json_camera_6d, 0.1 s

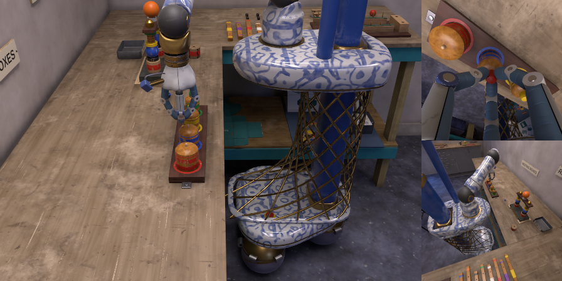R -77 -64 1116, 3 83 55, -9 -55 83, 10, tips 0 -13 145, 11 6 144, -12 7 145. Base. Camera 1517, -2 -83 -55
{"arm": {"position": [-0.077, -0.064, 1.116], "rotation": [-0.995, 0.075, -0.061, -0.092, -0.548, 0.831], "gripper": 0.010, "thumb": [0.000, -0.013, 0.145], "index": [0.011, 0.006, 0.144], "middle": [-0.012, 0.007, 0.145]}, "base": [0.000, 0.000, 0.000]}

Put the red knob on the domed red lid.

{"arm": {"position": [-0.067, -0.037, 1.073], "rotation": [-0.995, 0.070, -0.065, -0.093, -0.544, 0.834], "gripper": 0.000, "thumb": [0.000, 0.004, 0.135], "index": [-0.010, -0.006, 0.130], "middle": [0.010, -0.007, 0.129]}, "base": [0.000, 0.000, 0.000]}
